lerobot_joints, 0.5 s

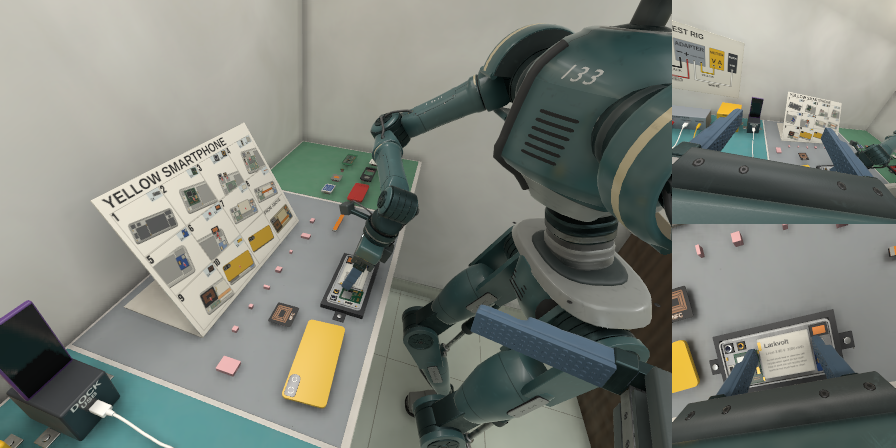R joints 55 19 -95 108 -145 91 107, 371 -32 29, 33 -8 -94, -26 -97 -1, 75. L joints -18 29 66 124 -70 75 -38, 334 427 369, 86 -50 -7, -50 -86 5, 110. Torso joints 408. Base. Camera 412 519 546, 1 -82 -58, -100 -5 6
{"right_j1.pos": 55.2, "right_j2.pos": 19.5, "right_j3.pos": -94.7, "right_j4.pos": 108.1, "right_j5.pos": -145.4, "right_j6.pos": 91.1, "right_j7.pos": 107.2, "right_grip.pos": 69, "left_j1.pos": -17.9, "left_j2.pos": 29.5, "left_j3.pos": 66.0, "left_j4.pos": 123.6, "left_j5.pos": -69.9, "left_j6.pos": 75.0, "left_j7.pos": -38.1, "left_grip.pos": 100, "t1.pos": 408.1, "forward.pos": 0.0, "left.pos": 0.0, "turn_left.pos": 0.0}

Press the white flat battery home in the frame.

{"right_j1.pos": 55.7, "right_j2.pos": 19.2, "right_j3.pos": -93.7, "right_j4.pos": 107.6, "right_j5.pos": -143.1, "right_j6.pos": 91.7, "right_j7.pos": 106.0, "right_grip.pos": 69, "left_j1.pos": -17.9, "left_j2.pos": 29.5, "left_j3.pos": 66.0, "left_j4.pos": 123.6, "left_j5.pos": -69.9, "left_j6.pos": 75.0, "left_j7.pos": -38.1, "left_grip.pos": 100, "t1.pos": 408.1, "forward.pos": -0.2, "left.pos": -0.2, "turn_left.pos": 0.0}
